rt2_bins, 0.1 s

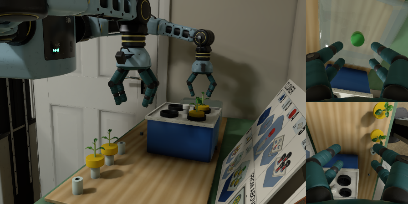R 392 -145 1063, 2 1 -100, -99 14 -2, 56, tips 18 -37 131, 19 36 131, -19 36 131, -19 -36 132. L 566 309 1006, 0 -1 -100, 100 9 0, 49, tips 18 32 131, 19 -33 131, -19 -33 131, -19 33 131. Base. Camera 554 -832 1219, -16 96 -22, 99 17 3

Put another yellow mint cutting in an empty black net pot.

0 115 117 115 128 128 126 127 128 128 128 128 128 128 128 128 128 128 128 128 128 128 128 128 128 128 144 128 128 128 128 128 128 128 128 128 128 128 128 128 128 128
